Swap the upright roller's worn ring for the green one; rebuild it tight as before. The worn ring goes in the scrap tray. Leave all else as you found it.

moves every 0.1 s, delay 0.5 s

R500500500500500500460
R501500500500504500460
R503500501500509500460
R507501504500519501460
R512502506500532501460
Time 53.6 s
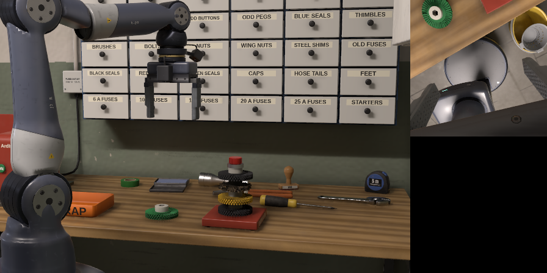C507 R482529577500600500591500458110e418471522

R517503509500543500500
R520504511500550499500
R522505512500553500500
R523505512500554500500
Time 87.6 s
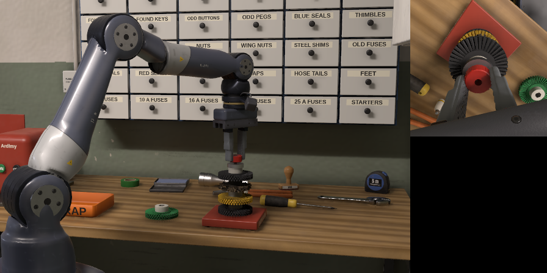C507 R520557599500600500431500428030e454484549

R501499500501463499500
R501498500500475499500
R501496500500489499500
hold
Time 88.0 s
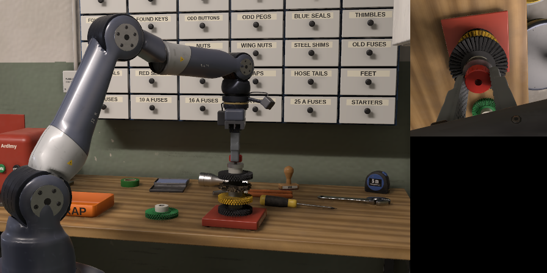C507 R520557599500600500502500400030e454484549

R501497500
hold
hold
hold
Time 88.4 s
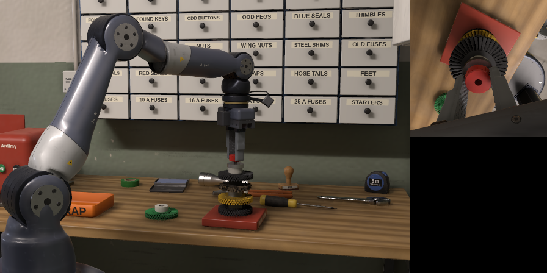C507 R520557599500600500548500412030e454484549

R501494501
R500489502
R495483512500499500500
R490481523500497500500
R485486535500496500500
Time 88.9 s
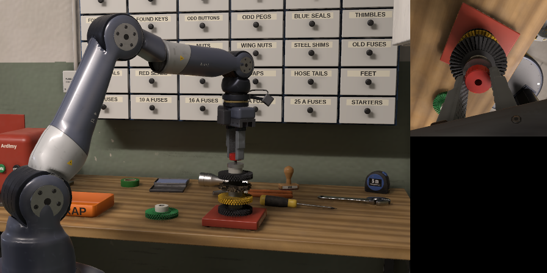C507 R520556599500600500549500413030e454483549

R482493542500495500500
R480501545500494500500
R480508544501494500500
R483520539501496501500
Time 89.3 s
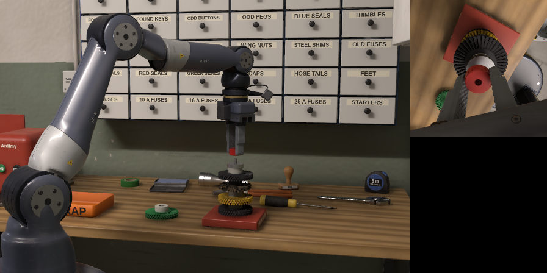C507 R520552601500600500549500413030e454483550

R487530531500497500500
R491541521500498500500
R494547511
R497548503501500500500
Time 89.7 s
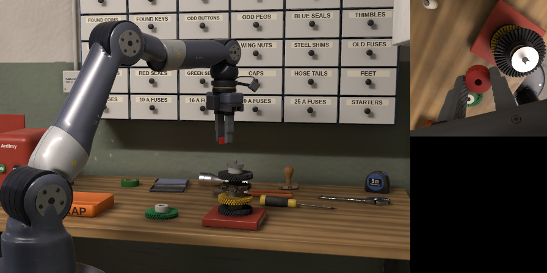C507 R513548618500600499555499417030e454487558

R498548500
R499549498
R500547498
R500539499
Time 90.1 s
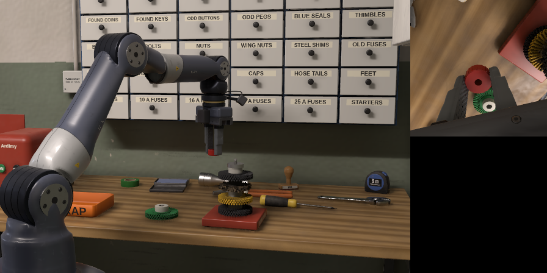C507 R507558632500600499560499420030e454493568

R500528499
R500517499
R500507499
R499502499
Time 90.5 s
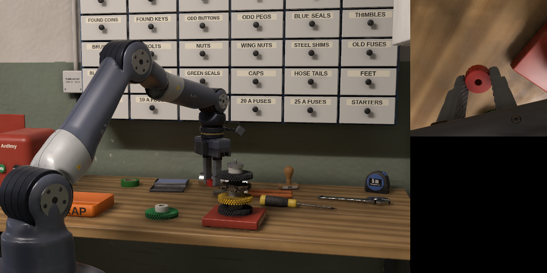C507 R506583634500600500560500420030e457497571

hold
hold
R499502499500500500514
hold
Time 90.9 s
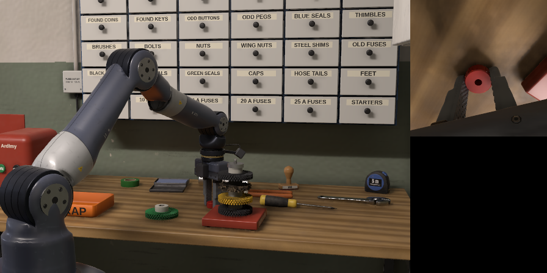C507 R506596634500600500560500420030e459501574

hold
hold
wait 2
R500494499500500500510
R500486499
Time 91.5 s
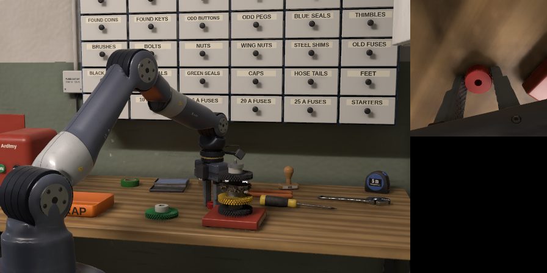C507 R506597634500600500560500420039e459501575

R500472499
R500457499
R500448500
R500446499
R501445497
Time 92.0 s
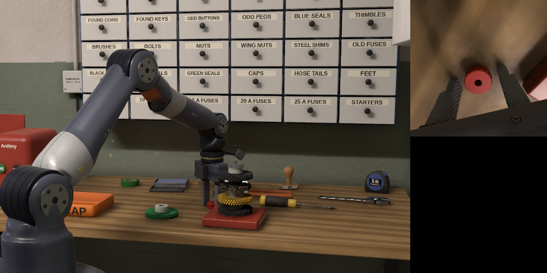C507 R506597634500600500560500420053e459501574

R503446493
R506450485
R511457473
R516469461
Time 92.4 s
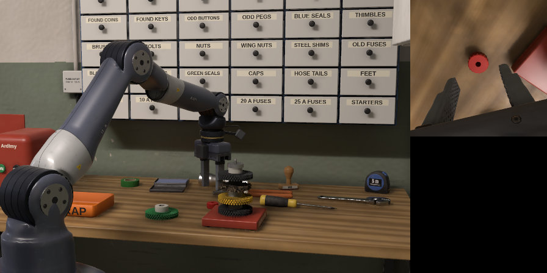C507 R506580634500600500560500420054e456496571

R519483453
R520497450
R520506450
R517514458
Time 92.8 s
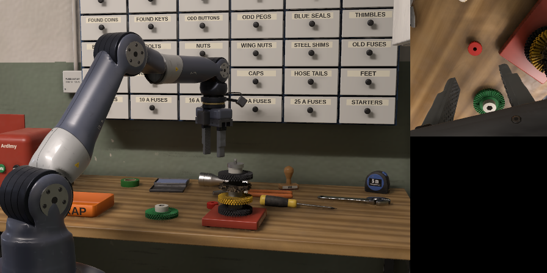C507 R507557631500600500560500420054e454491566

R511521473
R505520486
R501512495
R500504499
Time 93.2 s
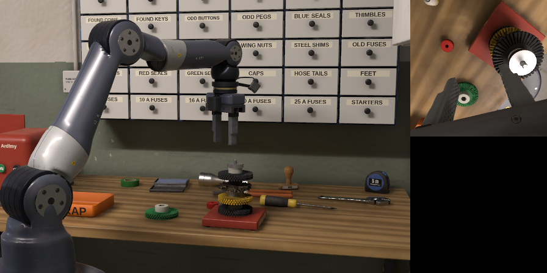C507 R515549612500600500560500420054e454485555

hold
hold
hold
hold
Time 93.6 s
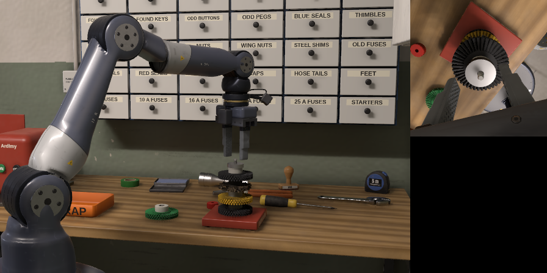C507 R521556599500600500560500420054e454484549

hold
R499499499
hold
R499499499
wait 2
R499504499
R499507499
R499507500
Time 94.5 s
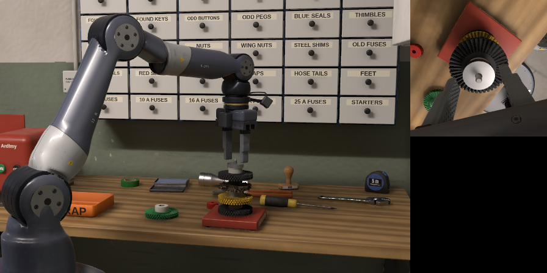C507 R521558599500600500560500420054e454484549

R500505500
hold
hold
R499499499500500500460
R499500499500500500460
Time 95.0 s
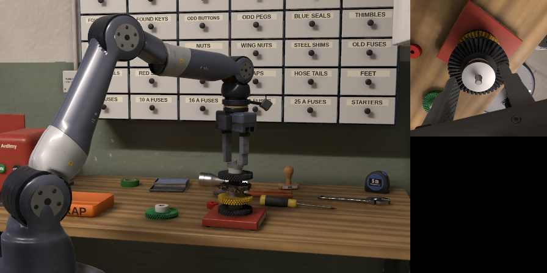C507 R520560599500600500560500420054e455484549

R499500500500500500460
R500499500501500500460
R500499499501500500490
R500499499500500500490
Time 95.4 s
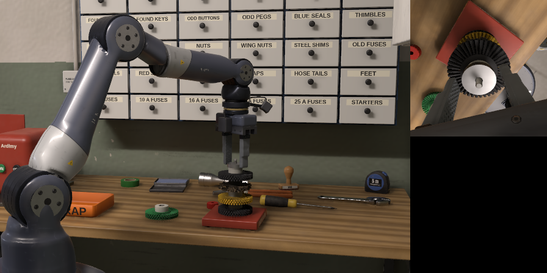C507 R521561599500600500560500420054e455484550

R499500499500500500490
R499500500
R500499500500500500500
hold
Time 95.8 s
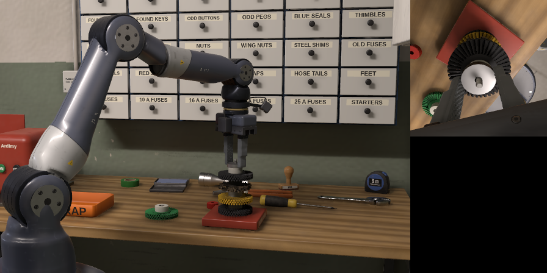C507 R520561599500600500560500420041e455484549

hold
R499500499
hold
hold
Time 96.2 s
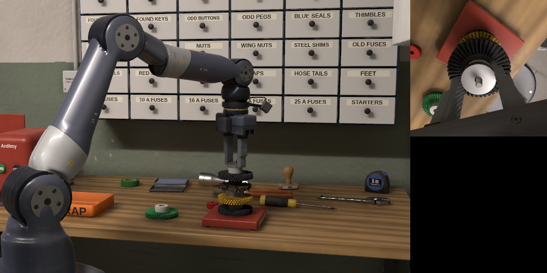C507 R520561599500600500560500420040e455484549

hold
R500494499
R500488499
R500482500
R498480502
R488478510
R477479519
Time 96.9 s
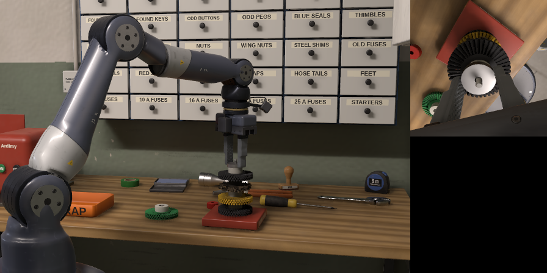C507 R520561599500600500560500420040e455484549

R467485529
R462495533
R460507534
R463519532
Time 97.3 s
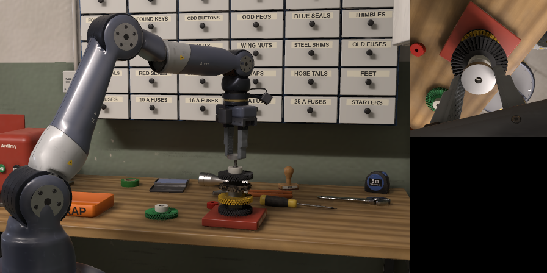C507 R520554599500600500560500420040e454483549

R471535525
R482546515
R490553507
R496554502
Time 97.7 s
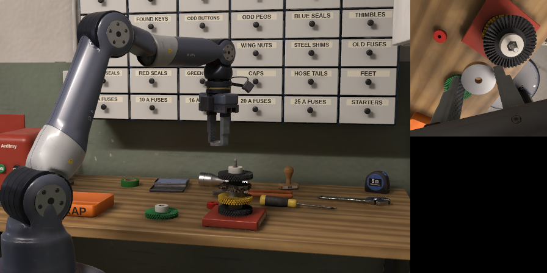C507 R507548611500600500560500420040e448482552

R499555499
R500554499
R500545499
R500533499
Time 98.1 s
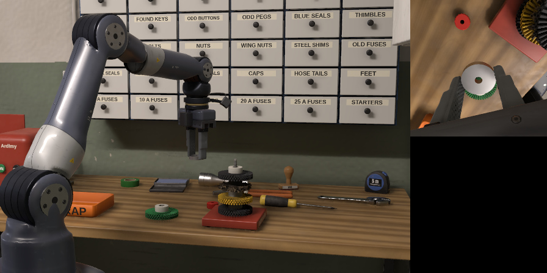C507 R496559621500600500560500420040e445483557

R500520499
R500508499500500500514
hold
R500500499
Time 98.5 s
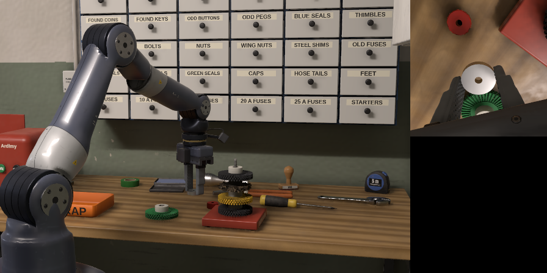C507 R494587623500600500560500420040e449488564

hold
hold
hold
R499491499500500500496
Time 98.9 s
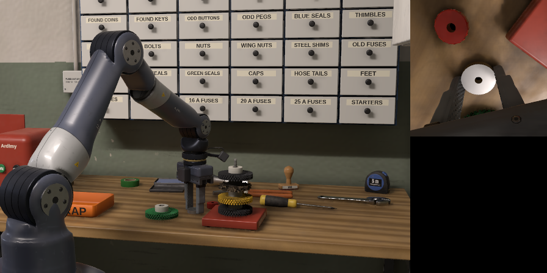C507 R494597623500600500560500420043e452491567

R500480499
R500466499
R500455499
R500448500
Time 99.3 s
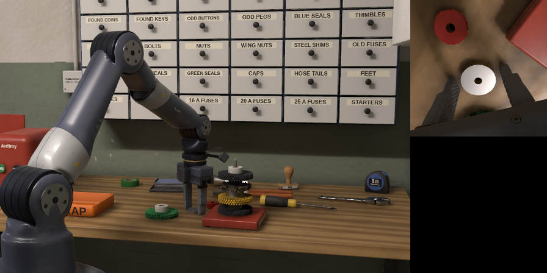C507 R494597623500600500560500420054e452491567

R500448500
R502449498
R505450495
R513452488
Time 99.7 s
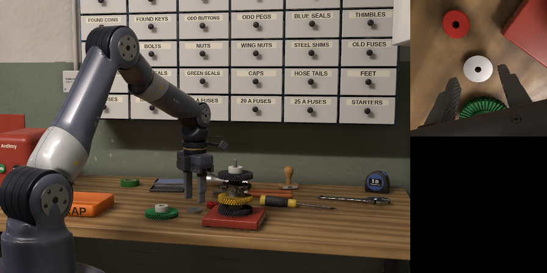C507 R494589622500600500560500420050e450489564

R521459480
R530473473
R535486468
R538496465
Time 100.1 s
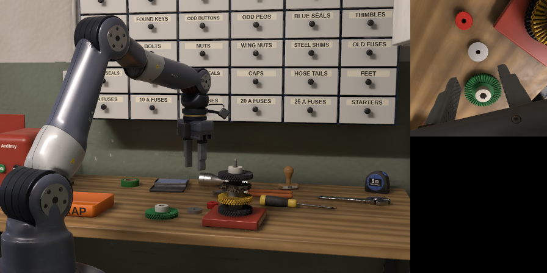C507 R495564622500600500560500420050e446484558

R537503466
R528510474
R518513483
R509511491
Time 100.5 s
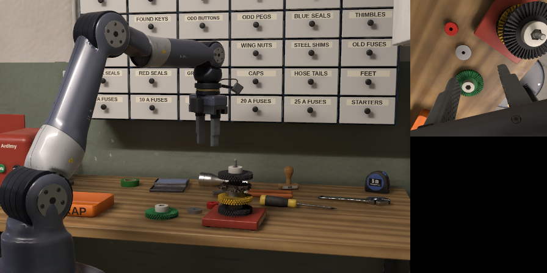C507 R505549613500600500560500420050e446482553

R503506497
R500502499
hold
hold
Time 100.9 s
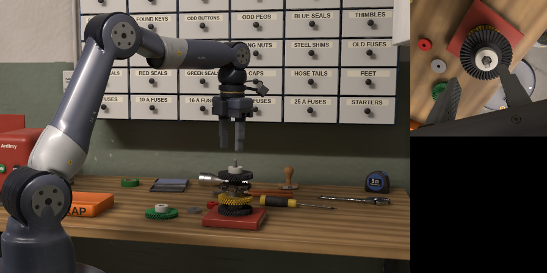C507 R518550601499600500560500420050e453483549

hold
R499507500500496500500
R499515500500492500500
R499521499500490500500
